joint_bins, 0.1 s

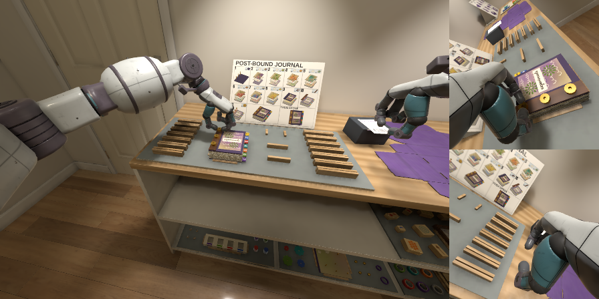R joints 151 70 -101 114 -104 71 -133, 741 -351 172, 0 0 -100, 100 -1 0, 16, tips 24 33 133, 26 84 136, 9 54 93. L joints 121 41 -77 81 107 -72 -44, 845 145 58, 0 5 -100, -16 99 5, 4, tips 24 -40 133, 27 -73 136, 9 -55 78. Torso joints 270. Base. Camera 266 16 412, 78 15 -61, 18 -98 0

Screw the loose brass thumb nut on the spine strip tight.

128 128 128 128 128 128 128 34 128 128 128 128 128 128 128 128 128 128 129 128 129 127 129 131 0 128 130 129 127 125 130 128 128 128 128 128 128 128
